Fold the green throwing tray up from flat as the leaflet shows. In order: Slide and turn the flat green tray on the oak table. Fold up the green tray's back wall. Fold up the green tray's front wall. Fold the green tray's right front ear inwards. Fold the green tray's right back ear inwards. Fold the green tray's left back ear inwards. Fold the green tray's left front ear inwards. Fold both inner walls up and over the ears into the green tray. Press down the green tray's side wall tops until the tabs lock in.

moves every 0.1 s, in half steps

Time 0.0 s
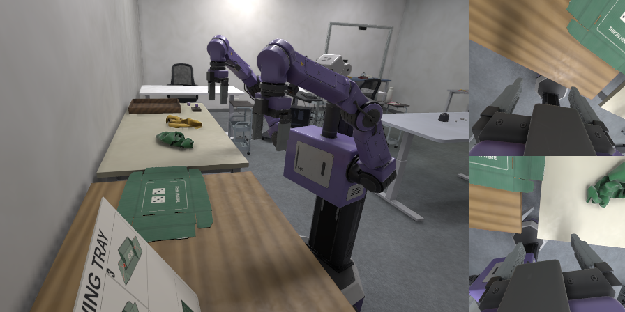C521 R485552547500600500445500584094e530541602 L527558428500600500445500584094e599539454

hold
R500498500 L500498500
R500490500e500490500 L500490500e500490500
R500480500e500480500 L500480500e500480500
R500466500e499466502 L500466500e500466500
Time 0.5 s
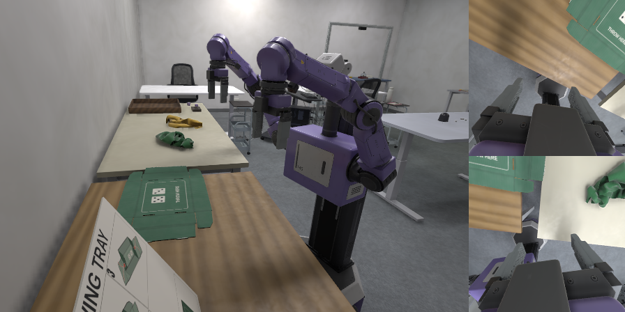C521 R485550547500600500445500584094e530540602 L527556428500600500445500584094e599538454

R502456501e499456502 L500456500e500454500
R502444501e501444498 L500444500e498448499
R500434500e507436492 L500434500e494448500
R500432500e507436492 L500432500e492448499
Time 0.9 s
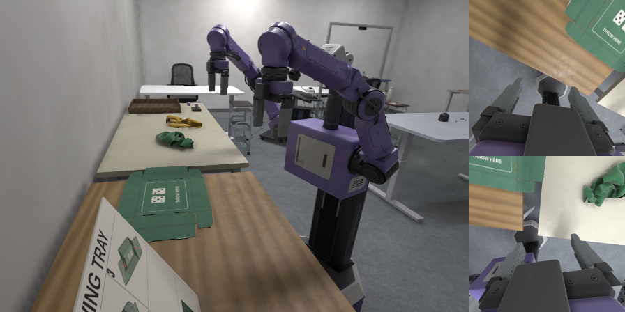C521 R485541547500600500445500584094e531532602 L527547428500600500445500584094e598530454

R500434500e505436491 L500434500e494448500
R500438500e503440497 L500438500e496446499
R500440500e501442498 L500440500e498444499
R500444500e499444502 L500444500e502442501
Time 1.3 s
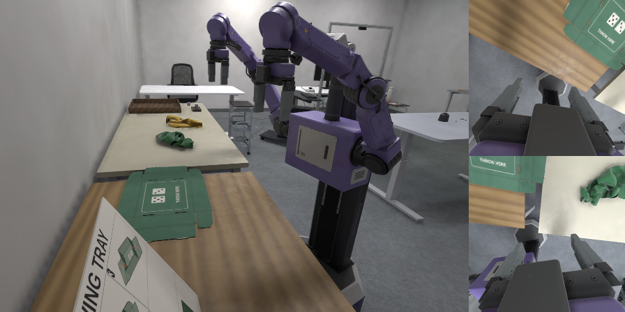C521 R485531547500600500445500584094e532522601 L527537428500600500445500584094e597522454

R500444500e499444502 L501444498e502442501
R500442500e500442500 L500442500e500442500
R500444500e499444502 L500442500e502442501
R500442500e500442500 L500442500e500442500
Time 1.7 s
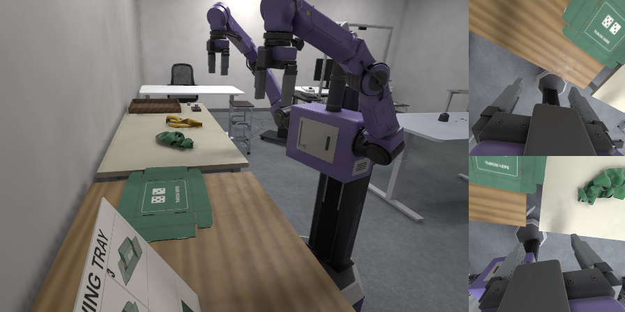C521 R485522547500600500445500584094e532513601 L527528428500600500445500584094e597513454

R500442500e500442500 L500442500e500442500
R500442500e499444502 L500442500e502442501
R502442501e499444502 L500442500e502442501
R502442501e500444500 L500442500e500442500
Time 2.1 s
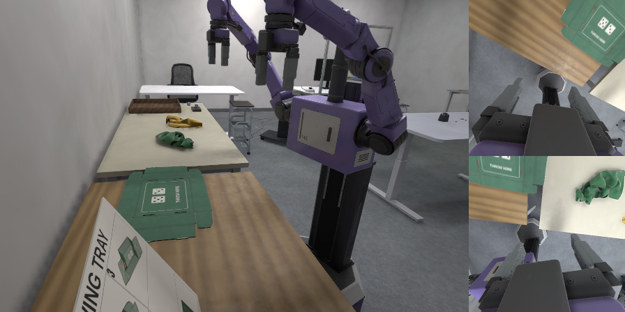C521 R485513547500600500445500584094e531504601 L527519428500600500445500584094e597503454

R500442500e500442500 L502442501e500442500
R500444500e500444500 L500444500e502442501
R501442498e500444500 L500444500e500442500
R500444500e500444500 L501444498e500442500
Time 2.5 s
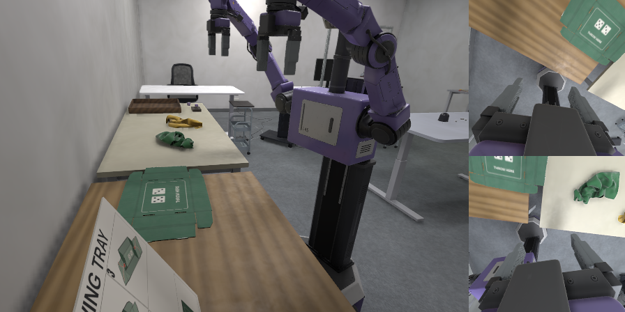C521 R485504547500600500445500584094e531495601 L527510428500600500445500584094e597494454

R500442500e500442500 L501442498e500444500
R500444500e499444502 L500444500e502442501
R500444500e499444502 L500444500e502442501
R500448500e496448505 L500448500e504440500
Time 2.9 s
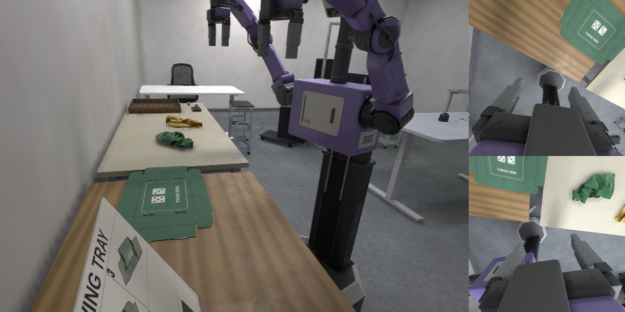C521 R485495547500600500445500584094e531485601 L527501428500600500445500584094e598485454

R500456500e492454510 L500456500e510438502
R500468500e492466510 L500468500e508452501
R500480500e495480507 L500480500e506470500
hold
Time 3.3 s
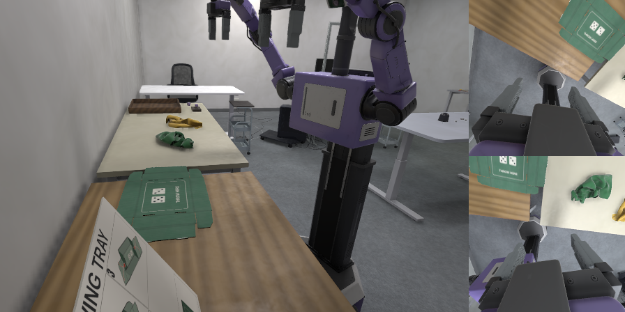C521 R485490547500600500445500584094e530479602 L527496428500600500445500584094e599477454

hold
hold
hold
hold
B506500493
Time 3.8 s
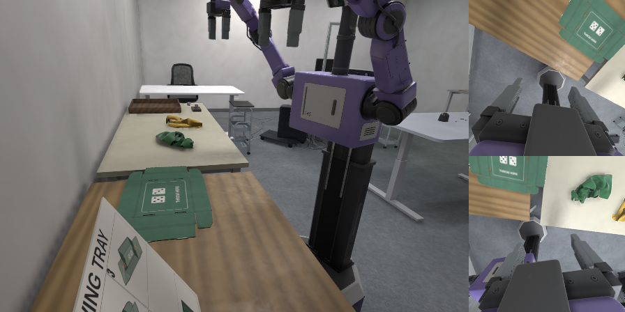C521 R485490547500600500445500584094e530479602 L527496428500600500445500584094e599476454

B520500479
R496502499 B535499463
R486506497 L486506497 B544498454
R484508498 B544498454
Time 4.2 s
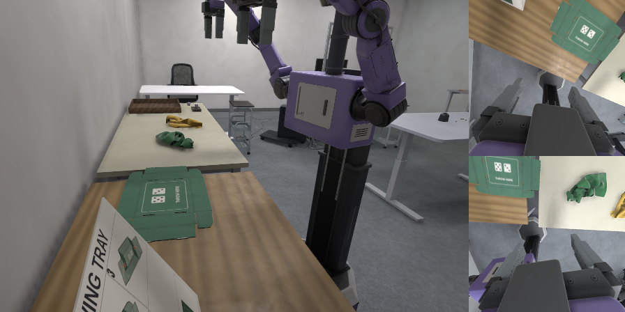C521 R477489553500600500453500588094e526479603 L508495430499600500453500588094e581476449

B535499465
B518500482
L520490503
R523490500
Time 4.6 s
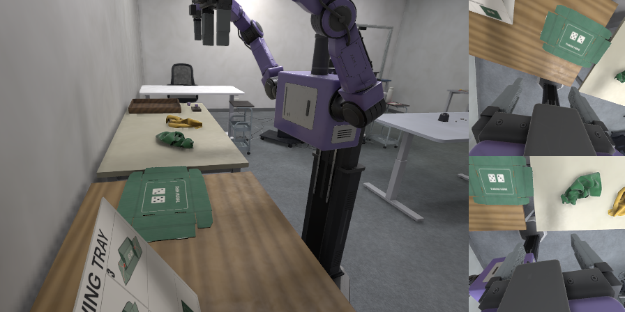C521 R467491557501600500459501591094e523479604 L491497433501600500459500591094e567476447

hold
hold
hold
hold
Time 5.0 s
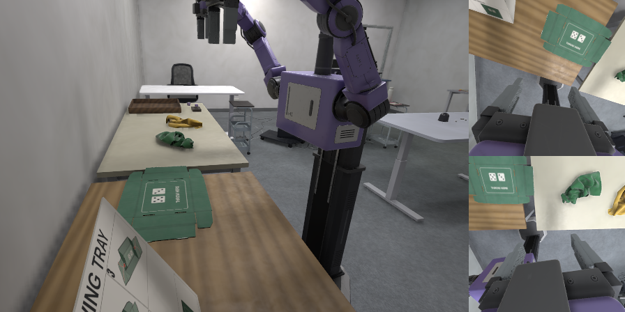C521 R469490557500600500459500591094e523479604 L493496433500600500459500591094e568476447

hold
hold
hold
hold
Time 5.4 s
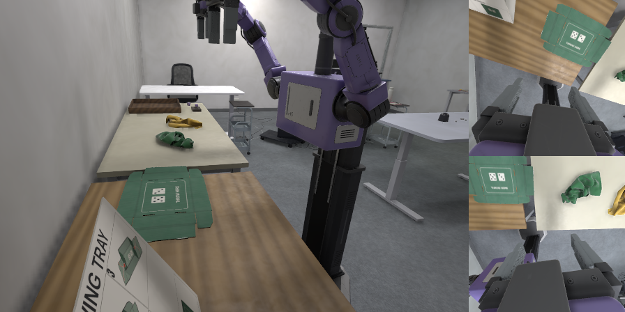C521 R470489557500600500459500591094e523479604 L493495433500600500459500591094e568476447

hold
hold
hold
R503508493500498500500 L501508498500504500500
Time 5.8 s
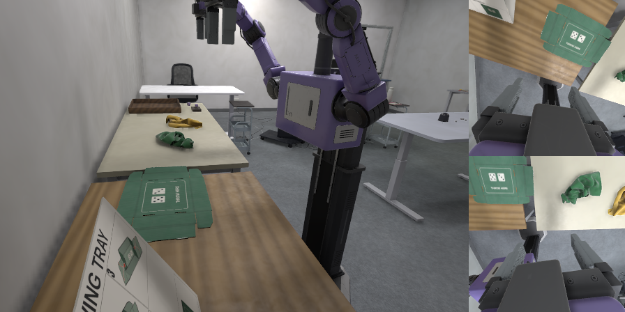C521 R469490557500600500459500591094e523479604 L493496433500600500459500591094e567476447

R498522482499492502491 L497520497500508500493
R493548463499486502500 L489542494500518500500
R486570446499478504492 L486562492500528500493
R485592428500472504500 L482582491499538502500
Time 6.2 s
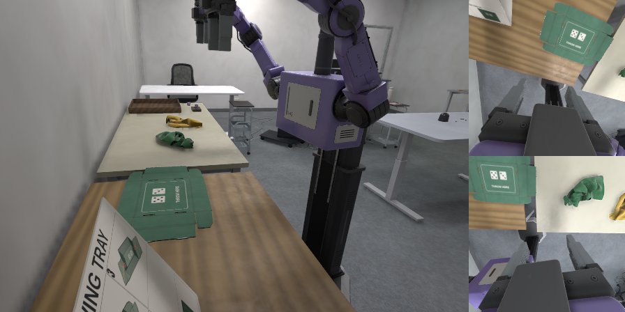C521 R469496552500600500453500588077e518483606 L492501432500600500466500594080e569476446

R483606414500466506492 L479596488497544501492
R483614408497464507500 L477604487497546501500
R485618404497462507491 L477608487497548501493
R482620406497462507500 L477608487499548502500
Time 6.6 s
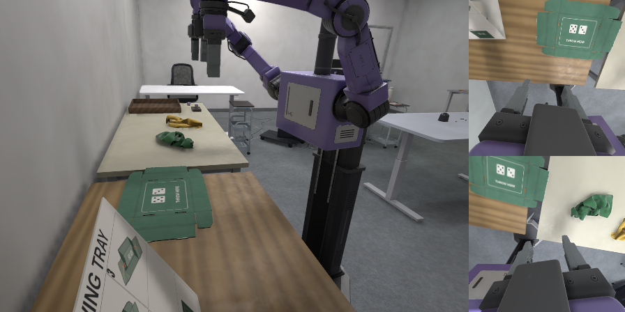C521 R466513539496600500437498578060e506493605 L488517430500600499490501599065e570476443

R483620404498462506492 L477608487499550502493
R485620404498462506500 L477608487499550502500
R486620403498462506491 L477608487497550501493
R483620404497462507500 L477608487497548501500
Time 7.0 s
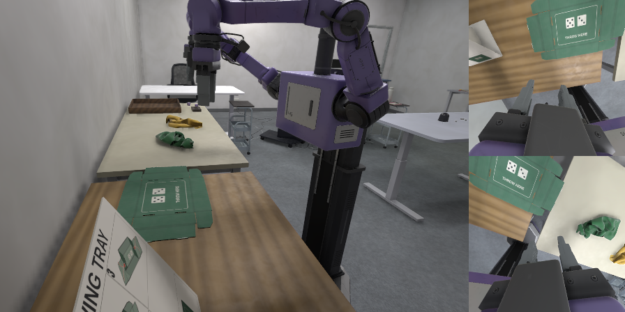C521 R463532524493600498423496563043e497500600 L485534428499600499517501598051e568478438

R483620404497462507492 L477608487497548501493e478532462
R483620404497462507500 L476608489499548502500
R483622404498462506491 L477608487499550502492
R484622402498462506500 L475608486499550502500
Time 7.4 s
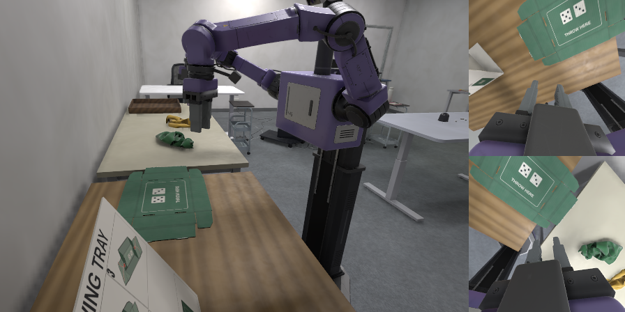C521 R460551509490599495412494546026e490507591 L481552426498600498543502590036e565484433

R483622404498462506492 L477610487499548502493
R483622404497462507500 L475610486497548501500
R483622404497460507492 L476610489497548501493
R483622404499460508500 L477608487497548501500
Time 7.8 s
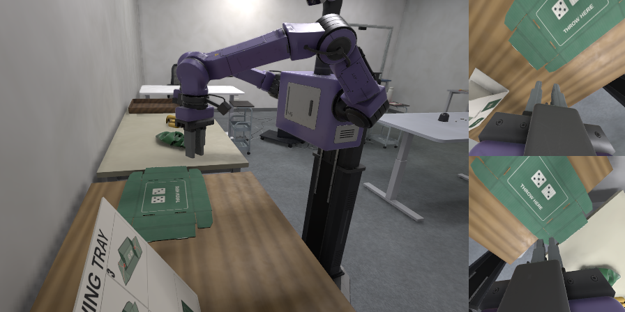C521 R458571493489599492404491527010e485515579 L477569424498600498566503575022e559492428

R483622404499460508496 L477608487499548502493
R483624404499460508500 L477608487499550502500
R483624408499460508495 L477608487499550502494
R486622418499462508500 L476608489499548504500
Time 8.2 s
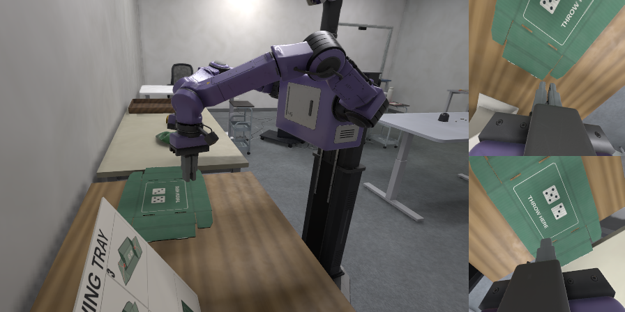C521 R455590478488599489401488506000e483525564 L473587422497600499584503555008e553502425

R486616429499464508500 L476608489497548503492
R490608443497466507500 L478600490497544503500
R490596453497470507500 L480590490497540501500
R493574467498476506500 L486568492499530502500
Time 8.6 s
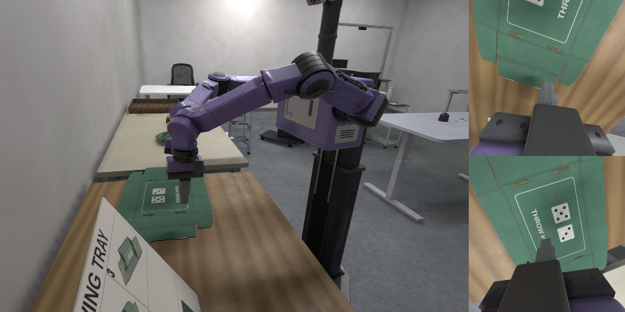C521 R454608468487598486402485488000e485536554 L469603420495600499595505532000e548513423

R494552476500482506500 L491548495499522502500
R496528488 L495526496
hold
L500502500500502500500
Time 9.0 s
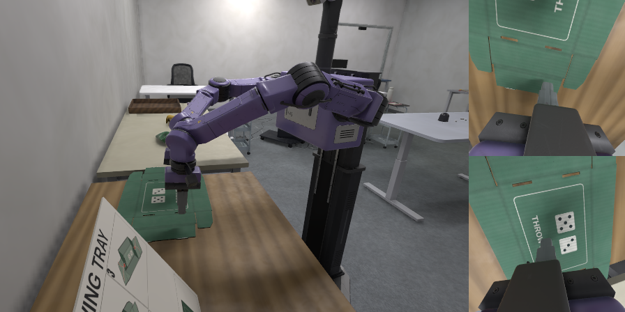C521 R453614465486598485404483480000e486540551 L468609419495600499597506523000e547518423

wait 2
R500500500
R499510502
R501530503
R500546504
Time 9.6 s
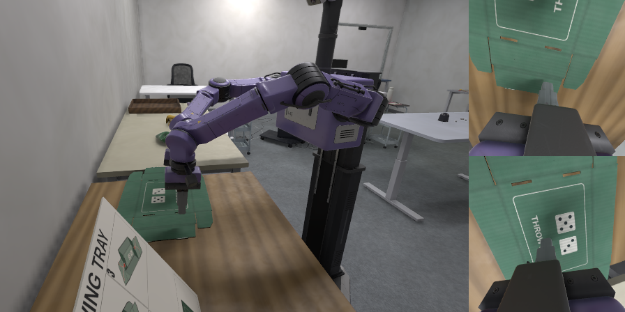C521 R453616465485598484404482480000e486540551 L468609419495600499597505522000e547518423

R501550503
R507540498
R523522491 L500500500
R548514482
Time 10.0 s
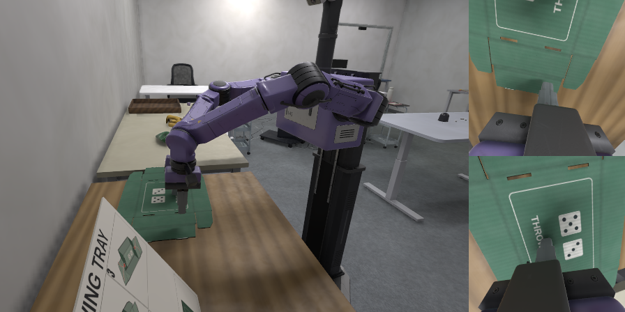C521 R453621465485598484404482480000e486543550 L468609419495600499597505522000e547518423

R574514468
R592514460
R602514457
R606514457
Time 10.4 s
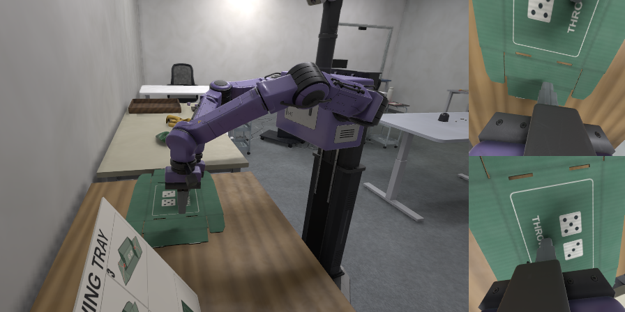C521 R465621460484598485404481480000e487542547 L468609420495600499597505522000e546518423

R607514455
R607514455
R606514457
R606514457
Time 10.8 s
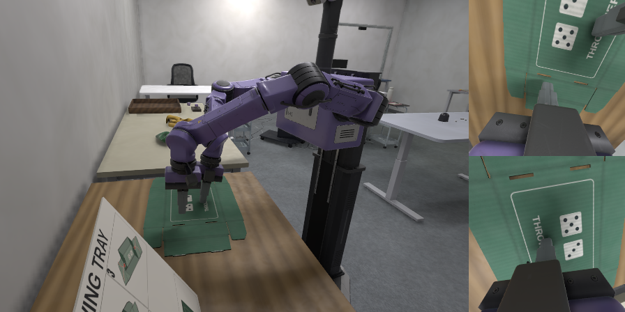C521 R481621453484598485404481480000e490542541 L468609420495600499597505523000e546518423

R606514457
R606514457 L494504504
R606514457e534504451 L486508514
R597514460 L472518530e479528522
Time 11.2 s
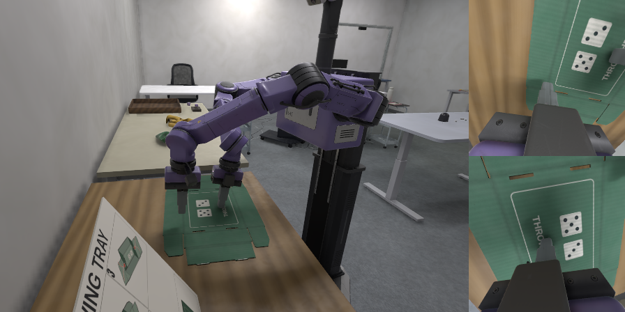C521 R497621446484598485404481480000e494542534 L468610420495600499597505523000e546518424

R582514465 L456528549e466546538
R556516476 L448534557
R528520489 L452530552
R510522497 L467522537
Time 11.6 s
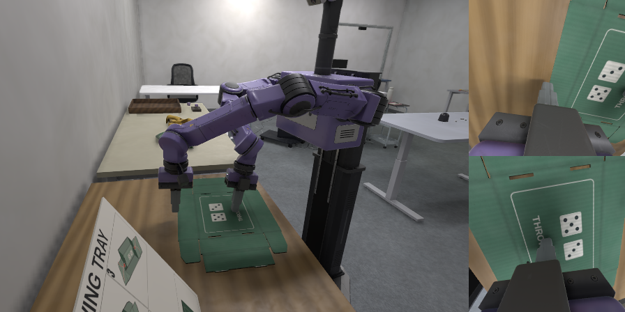C521 R507621442484598485404481480000e498542528 L461614428495600499597505522000e540526430

L481512521
L491506507
hold
hold
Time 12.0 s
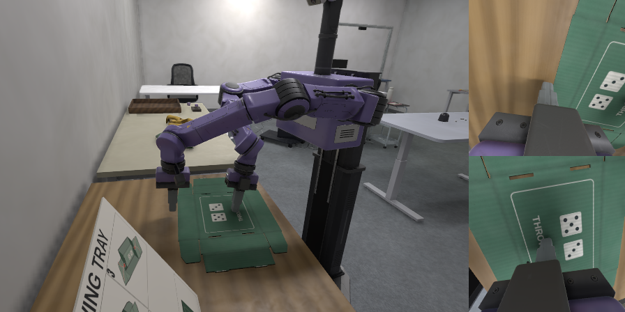C521 R507621442484598485404481480000e498542528 L459615431495600499597505523000e539529433

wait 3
L498502495
L498504493
hold
L498504495
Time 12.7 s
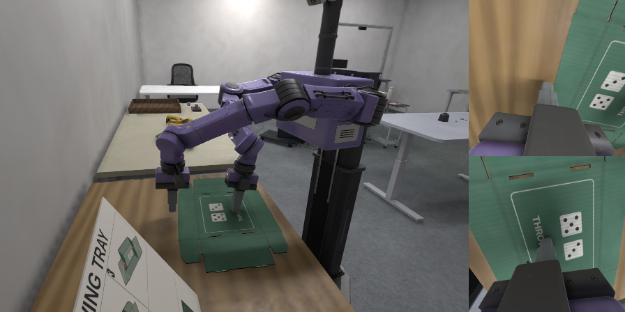C521 R507621442484598485404481480000e498542528 L459615431495600499597505522000e539529433

hold
hold
hold
L499512502
L500524504500502500500
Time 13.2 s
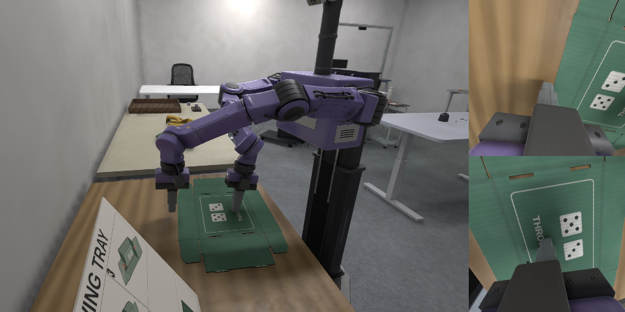C521 R507621442484598485404481480000e498542528 L458616431495600499597505523000e539529433

L502538505
L502542505500504500500
L501538503
L502528501
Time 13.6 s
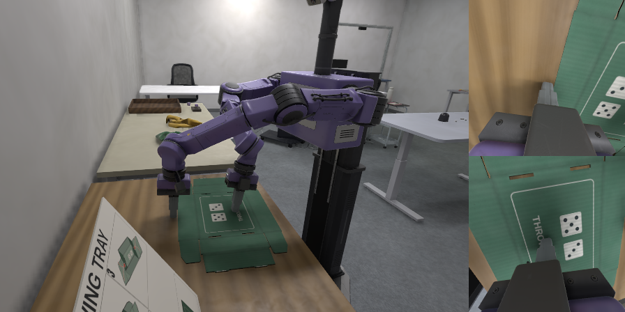C521 R507621442484598485404481480000e498542528 L459622432495600499598506521000e538532434

L501516498
hold
R504522500500500496500
hold
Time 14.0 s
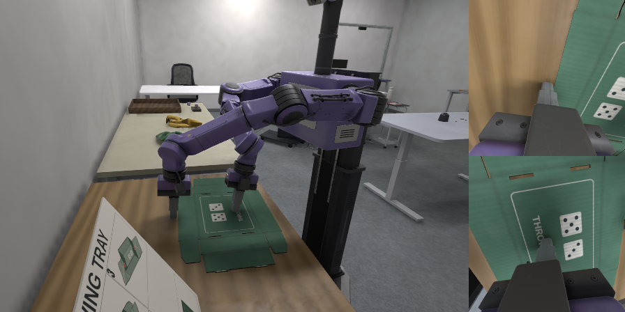C521 R507621442484597485404481480000e498542528 L459622432494600499598506521000e538533434

hold
R500522500 L506506500
R496522499 L513504501
L518504503
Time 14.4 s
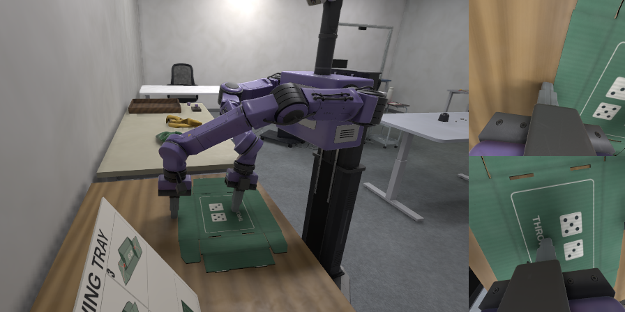C521 R507621442485598485404482480000e498542528 L460622432494600499598506521000e538532433

L520502503
L516496502
L516488502
L515478501
